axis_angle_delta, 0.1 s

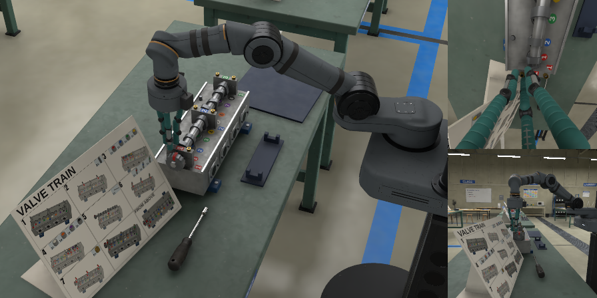R 665 204 174, 0 0 -100, -67 -75 0, 17. Base. Camera 57 1404 1320, 27 -70 -66, -93 -36 1

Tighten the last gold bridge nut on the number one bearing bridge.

position: 0.0 0.0 0.0; rotation: -0.01 0.00 1.00 4.5; gripper: 0.0
